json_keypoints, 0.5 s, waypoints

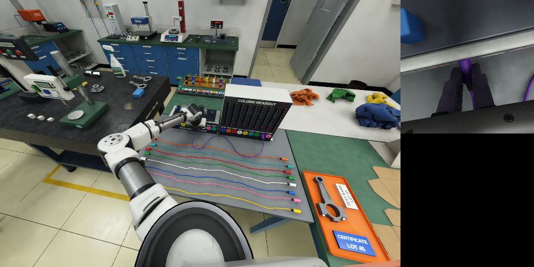R 857 -38 58, 40 -10 -91, -26 -96 -1, 13. Base. Camera 249 -6 677, 67 -5 -74, -8 -100 0
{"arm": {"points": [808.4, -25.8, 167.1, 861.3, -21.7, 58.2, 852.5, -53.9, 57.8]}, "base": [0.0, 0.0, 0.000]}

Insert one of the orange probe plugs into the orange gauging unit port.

{"arm": {"points": [804.8, -25.4, 172.2, 859.0, -15.5, 63.3, 847.7, -58.5, 62.8]}, "base": [-0.1, 0.0, 0.000]}
